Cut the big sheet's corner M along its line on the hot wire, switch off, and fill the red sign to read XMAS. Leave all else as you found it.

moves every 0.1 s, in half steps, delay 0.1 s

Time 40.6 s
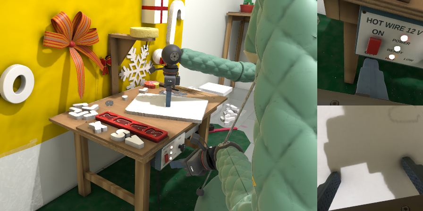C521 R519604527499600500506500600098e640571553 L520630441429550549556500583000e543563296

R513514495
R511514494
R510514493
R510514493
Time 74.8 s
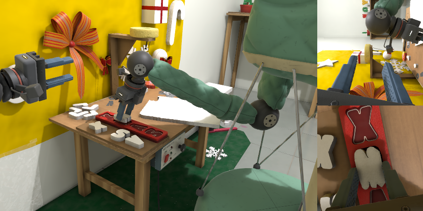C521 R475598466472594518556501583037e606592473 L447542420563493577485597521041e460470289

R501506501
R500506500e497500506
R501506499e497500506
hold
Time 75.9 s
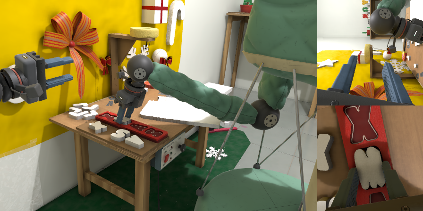C521 R475601466472594518556501583037e607592474 L447542420563493577485597521041e460470289

hold
R501498501
R500486500
R499464499500502503500
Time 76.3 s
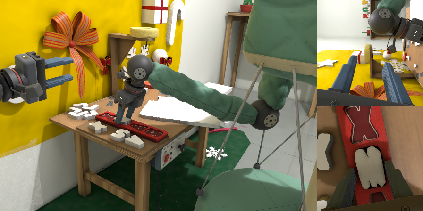C521 R475601466472594518556501583046e607592474 L447542420563493577485597521041e460470289

R481450485506510508503e464492513
R453454462515522516500e437486542
R449468458516524518500e430482558
R471484476509514511500e450486557
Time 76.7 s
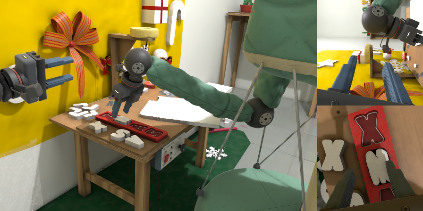C521 R471593463469592525562500578049e600591477 L447542420563493577485597521041e460470289

Re472490553
Re481490553
R490498488503506506500e471488531
R460500466515520514503e449484491
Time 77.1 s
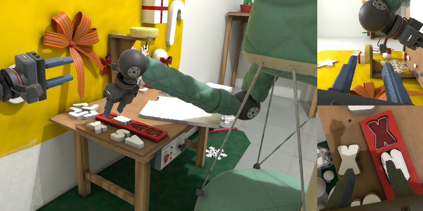C521 R467592460466589531567500574049e593588489 L447542420563493577485597521041e460470289

R446508458519524518500e434480486
R457514476515518514500e444478505
R476518500e469486513
R492508503
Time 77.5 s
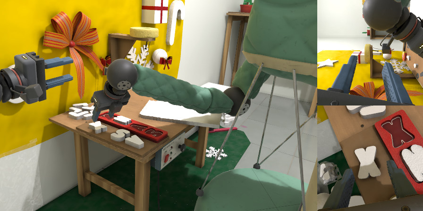C521 R458594453463581545577500564052e583585489 L447542420563493577485597521041e460470289

R499500501
hold
hold
hold
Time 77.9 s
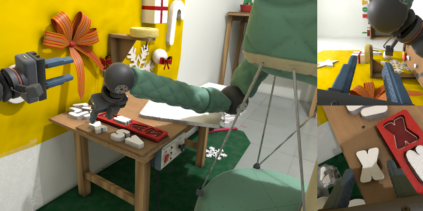C521 R457595454463581545577500564052e582584490 L447542420563493577485597521041e460470289

hold
R495510506501502501500
R489522512
R486526515
R489522515
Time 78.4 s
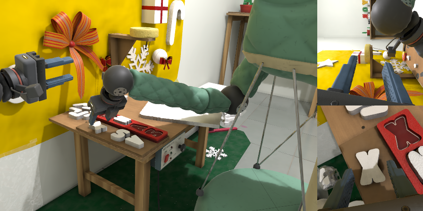C521 R456598455463581546578500563052e582584490 L447542420563493577485597521041e460470289

R492518512
R495512509500500500474
R497506506
R499500501
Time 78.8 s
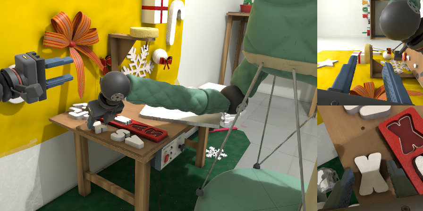C521 R453602457463581546578500563052e582584491 L447542420563493577485597521041e460470289

hold
hold
hold
R503494500
R501478501
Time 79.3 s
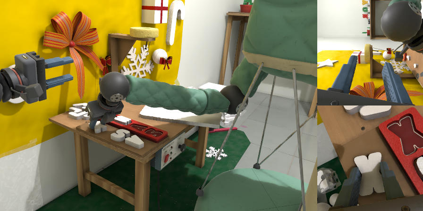C521 R453603458463581546578500563031e582584491 L447542420563493577485597521041e460470289

R503460506500498500500e488494510
R508450529500488500500e497494541
R516452556500476500500e516496572
R522470580500468500500e538498595
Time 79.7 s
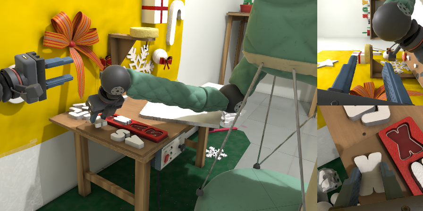C521 R454596459462581545576500565031e581584494 L447542420563493577485597521041e460470289

R523488584500468500500e546496597
R520502570500474500500e541494579
R513508545500484500500e529494551
R508512521500492500500
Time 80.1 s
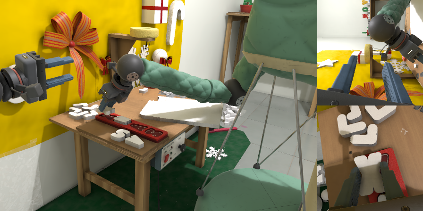C521 R458593475453581535560500580031e590583513 L447542420563493577485597521041e460470288

R502512507
R500510500
R501506499
R503502500
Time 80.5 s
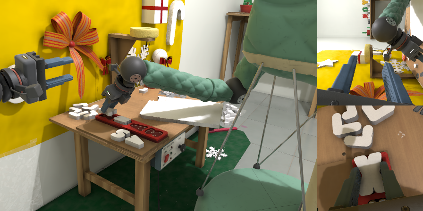C521 R458596478452581534557500582031e592583516 L447542420563493577485597521041e460470289

hold
hold
hold
R503500497501498501500
R504504498
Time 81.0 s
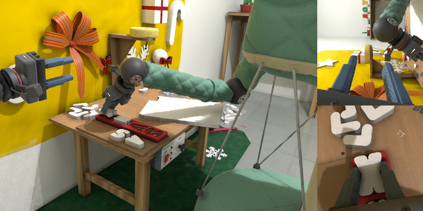C521 R458597478452581534557500582031e593583516 L447542420563493577485597521041e460470289

R504506498
R503508500
R500508500
R501506501
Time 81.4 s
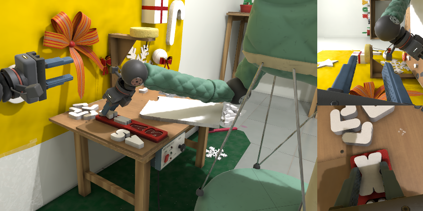C521 R459598478451581534557499582031e594583516 L447542420563493577485597521041e460470289

R501504501
R501506501
hold
hold
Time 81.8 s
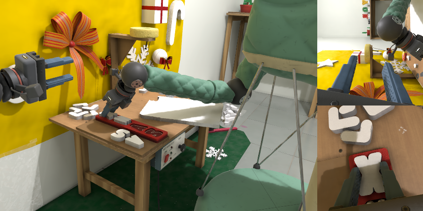C521 R459600478451580534557499582031e594583516 L447542420563493577485597521041e460470289

hold
R501498499500500500510
R501498499500500500509
hold
R501496501
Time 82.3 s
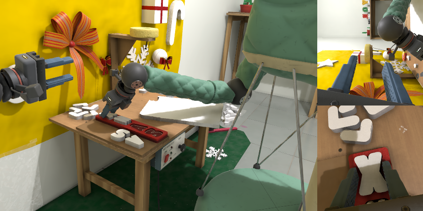C521 R459600478451581534557499582041e594583516 L447542420563493577485597521041e460470289

R501486501
R503468500
R511458483499498501507
R529460454e495504487
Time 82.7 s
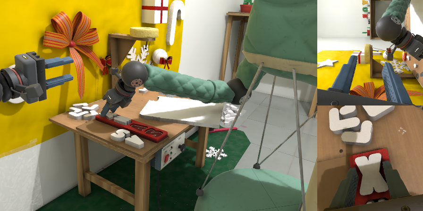C521 R459598478451581534557499582040e594583516 L447542420563493577485597521041e460470289

R547470426500496500508
R555478412500494500500
R557488403500492500509e515514460
R560496400500492500500e517514458
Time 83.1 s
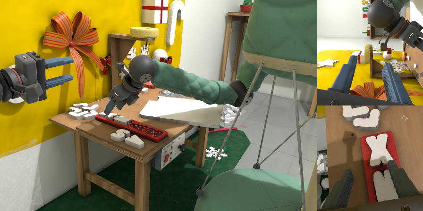C521 R467592465450581532554500584055e596585511 L447542420563493577485597521041e460470288

R556500407500492500507e517514458
R552504417500494500500e517514461
R536510438500496500500e512508470
R514520467e505504483
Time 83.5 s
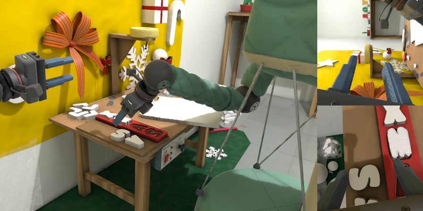C521 R478592446448580530550500587071e600588503 L447542420563493577485597521041e460470289

R498518490
R497510500
hold
hold
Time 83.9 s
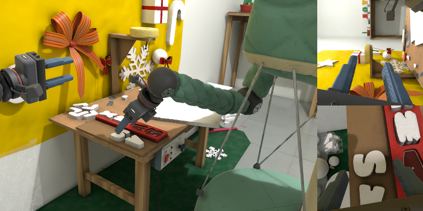C521 R480596441448580529549500587071e601589501 L447542420563493577485597521041e460470289

hold
R481504496499498499500
R466512493
R461516492
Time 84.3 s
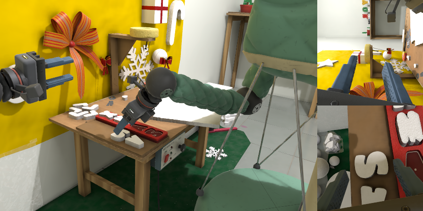C521 R477596441449581528548500588071e600589501 L447542420563493577485597521041e460470289

R471518493
R483514495
R494510497
R500508500
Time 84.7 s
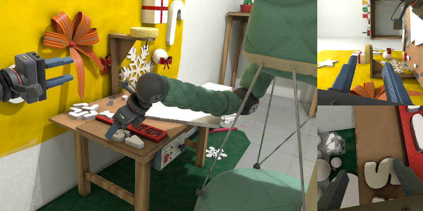C521 R472600440449581528548500588071e596588498 L447542420563493577485597521041e460470289

hold
R500504497
R498504496
R497502492
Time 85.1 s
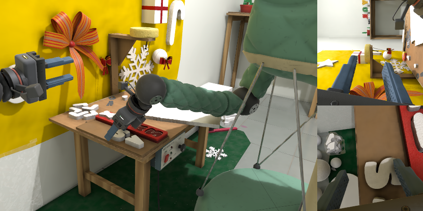C521 R472601439449581529548499588072e596588498 L447542420563493577485597521041e460470289

R495502490
R495502490
R497502492
R498494493e491498498
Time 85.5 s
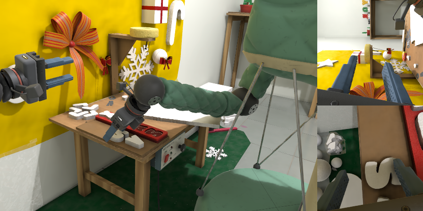C521 R471601438449581529548499588072e595588497 L447542420563493577485597521041e460470289

R503486497e493498502
R514478505e502500507
R527474509e513502509
R533480511e517502511
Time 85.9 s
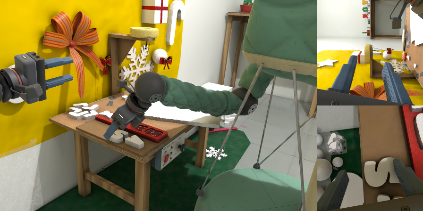C521 R472598438449581528548500588071e595588497 L447542420563493577485597521041e460470289

R532488510e520502511
R519496506e512502505
R509498502e503502500
Re496500499
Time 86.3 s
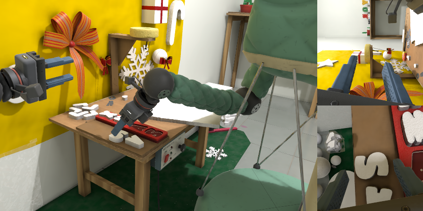C521 R477596440449581528548500588071e599588500 L447542420563493577485597521041e460470289

hold
R500498500
R494508503500502500500
R488516508
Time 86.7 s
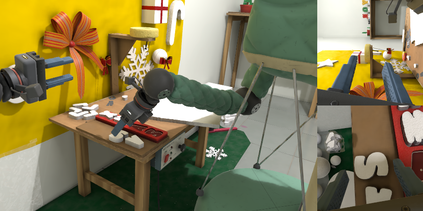C521 R477597440449581528548500588071e599589500 L447542420563493577485597521041e460470289

R486520509
R489518509
R492514506
R493510505499500501483
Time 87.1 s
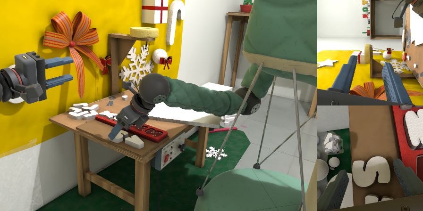C521 R474601441449581529549500587071e599589500 L447542420563493577485597521041e460470289

R496506504
hold
hold
R503494500
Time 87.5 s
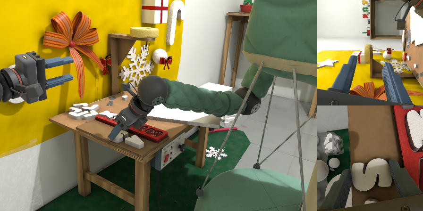C521 R473603442449581528549501587059e599589500 L447542420563493577485597521041e460470289

R503474500501498501500
R507456501501490501500e487494518
R517454502500470500500e496488551
R531468504500452500500e513484583
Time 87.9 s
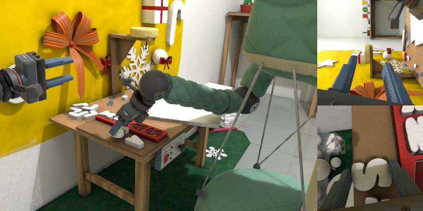C521 R474597442447581526545500590059e598588501 L447542420563493577485597521041e460470289

R538478506500440500500e522478602
R541484505500438500500e523472608
R541486505500436500500e517464611
R544490503500436500500e514458611
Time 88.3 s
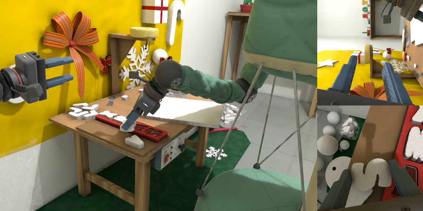C521 R482593443441581503504500600059e602584521 L447542420563493577485597521041e460470289

R544492503500434500500
R547494505499434499500
R547498505499434499500
R550502505499434499500
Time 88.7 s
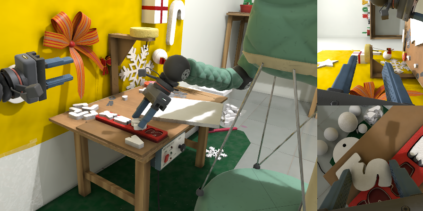C521 R491592444446581477460500592059e605575543 L447542420563493577485597521041e460470288

R550502505499434501500
R548504507500438500500
R538506506499452499500
R526508505499466499500e483456542
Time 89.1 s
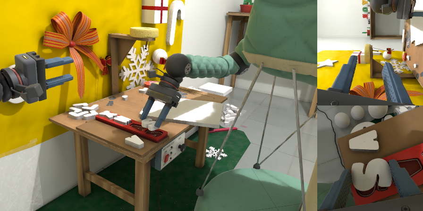C521 R500593445461581456425499566059e605561562 L447542420563493577485597521041e460470288

R516512504500482500500e490476523
R507512501500492500500
R503510500
R500504500
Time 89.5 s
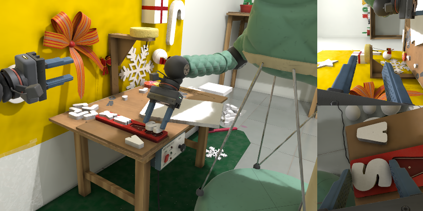C521 R503596446467581451417500557059e603556568 L447542420563493577485597521041e460470288

R500502500
hold
hold
hold
R501502499
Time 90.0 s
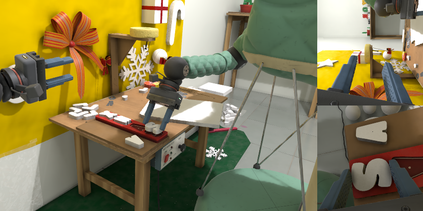C521 R503596446467581451418500557059e603556568 L447542420563493577485597521041e460470288

R501506499
R501506499
R503506500
R503506500
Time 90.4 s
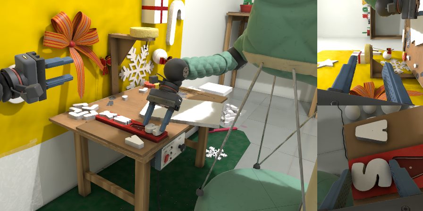C521 R503598446467581451418500557059e603556567 L447542420563493577485597521041e460470288

R503506500
R501506499
R501506499
hold
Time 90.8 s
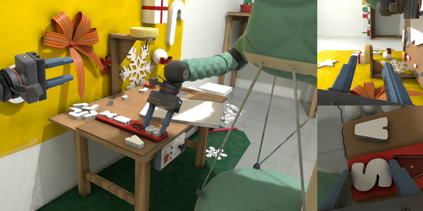C521 R503600445467581451418500557059e604557567 L447542420563493577485597521041e460470288

R501500501
hold
hold
R501498501500500500510
R500498500500500500509
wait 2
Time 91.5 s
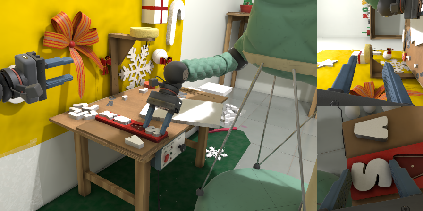C521 R503600446467581451418501557062e604557567 L447542420563493577485597521041e460470288

R503486500501498499500
R501466499501496499500
R497458494507486498500
R495464487514470497500
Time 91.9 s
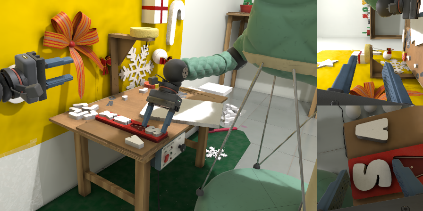C521 R503597445468581451417501556068e602556567 L447542420563493577485597521041e460470288

R491474483521456495496
R488480483524448495500
R489486482524446495493
R488488483525446496500
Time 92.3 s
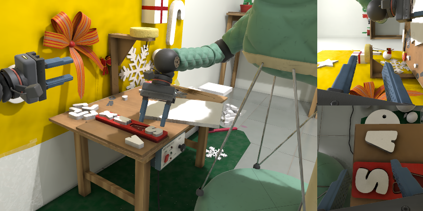C521 R501592442483588455405497531064e584547569 L447542420563493577485597521041e460470288

R487488482525446496500
R485490484525446499500
R485494484526446502496
R482498484526446505500
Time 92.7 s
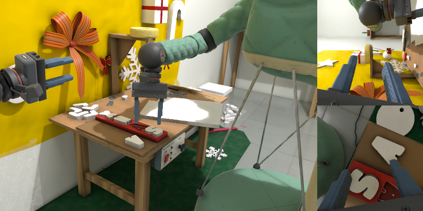C521 R498590439500595469400497492061e561535565 L447542420563493577485597521041e460470288

R480500484526448507500
R480502484524448509500
R480502484523448510496
R481504485520452511500
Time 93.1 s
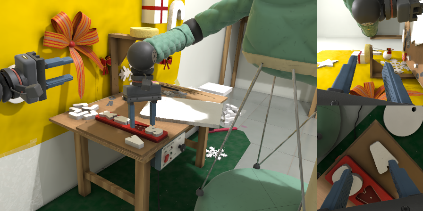C521 R494591435504599487411498455057e544525556 L447542420563493577485597521041e460470288

R484510488517462508500
R491518492510478504500
R496520496504490501500
R500510500501496501500
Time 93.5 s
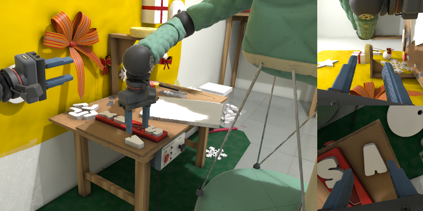C521 R490594433501600500426500432053e534518549 L447542420563493577485597521041e460470288

hold
hold
hold
R500512497
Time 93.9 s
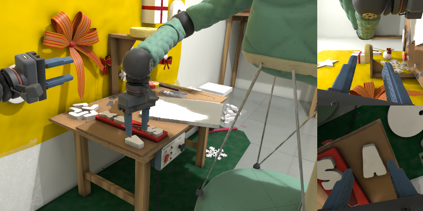C521 R490595433500600500428500431053e533518549 L447542420563493577485597521041e460470288

R497526497
R497532497
R499524499
R501520499
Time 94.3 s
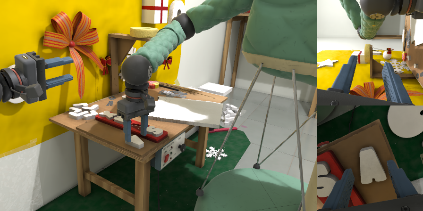C521 R489601432500600500428500431053e534521547 L447542420563493577485597521041e460470288

R500516500499500501478
R500510500
hold
hold
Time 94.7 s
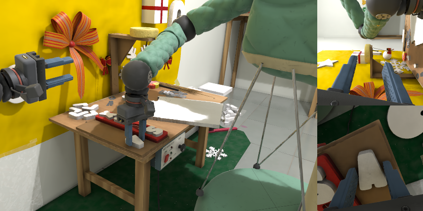C521 R489604432500600500427500431037e535523547 L447542420563493577485597521041e460470288

R501494501500502500500
R501478501500504500500
R502460504500510500494
R502460507500528500500
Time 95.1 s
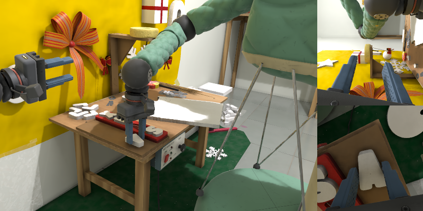C521 R489601432500600500426500433037e535522547 L447542420563493577485597521041e460470288

R502472513500544500500
R502484515500556500500
R502488518500560500500
R502490518500560500500e524526506
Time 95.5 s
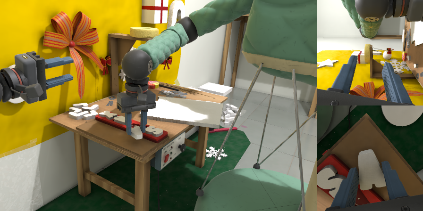C521 R489596435500600500408500460037e538524549 L447542420563493577485597521041e460470288

R502490515500560500500
R501492517500562500500
R502492518500560500500
R502492518500560500500
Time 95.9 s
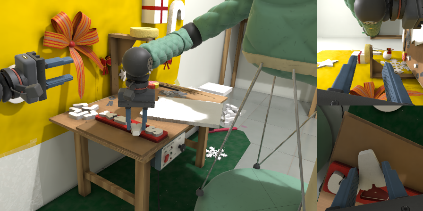C521 R489595438500600500400500502037e544530551 L447542420563493577485597521041e460470288

R502492518500562500500
R501494517500562500500
R501494517501560501500
R501494517501560501500
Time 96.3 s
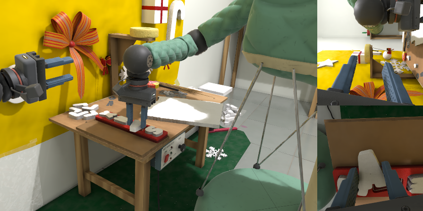C521 R489594442500600499411501545037e550537552 L447542420563493577485597521041e460470288

R502496518500560500500
R502496518500562500500
R502496518500560500500
R502496515500560500500e528530490
